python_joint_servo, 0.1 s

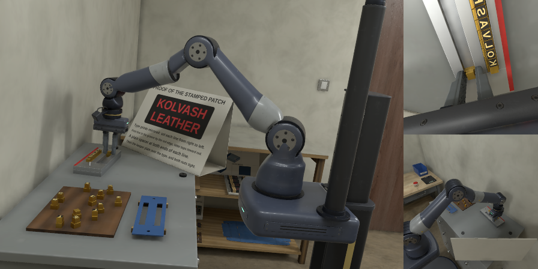R joints 18 57 54 1 68 -103, 638 -180 988, 1 0 -100, 100 -9 1, 18. Torso joints 587. Base. Camera 377 1059 1379, -5 -97 -23, -99 2 11
arm.servo_j([0.310, 0.995, 0.943, 0.009, 1.187, -1.796])
arm.gripper.move(0.018)
torso.move(0.587)
base.move(0.000, 0.000, 0.000)

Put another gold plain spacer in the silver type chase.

arm.servo_j([0.310, 0.993, 0.940, 0.008, 1.192, -1.795])
arm.gripper.move(0.026)
